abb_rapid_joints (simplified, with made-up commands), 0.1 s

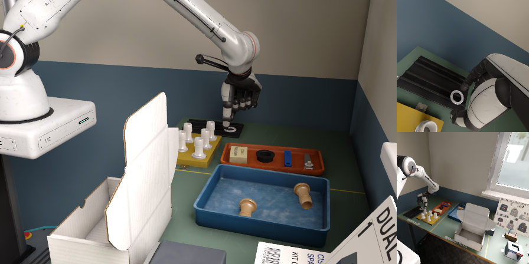R joints -20 42 87 31 64 -116, 576 346 60, -13 0 -99, -1 100 1, 32, tips 21 29 176, 22 103 178, 9 62 106, -14 57 94, -30 55 85. Torso joints 449. Base. Camera 866 -813 478, -30 88 -36, 95 33 0
MoveAbsJ [-20.2,42.0,87.2,30.8,64.0,-115.8], v10, fine, tool0;
g_MoveTo 31.9;
Set_thumb [21.1,29.3,176.3];
Set_index [21.5,103.5,178.0];
Set_middle [9.0,61.6,105.9];
Set_ring [-13.7,56.7,93.8];
Set_little [-30.4,55.3,84.6];
Set_torso [448.6];
Set_base [0.0,0.0,0.0];

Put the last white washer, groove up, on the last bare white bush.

MoveAbsJ [-21.1,43.5,86.6,33.6,63.0,-117.7], v200, fine, tool0;
g_MoveTo 31.8;
Set_thumb [21.2,28.9,176.4];
Set_index [21.2,103.3,178.0];
Set_middle [8.7,62.0,105.9];
Set_ring [-13.7,57.0,93.5];
Set_little [-29.9,55.4,84.3];
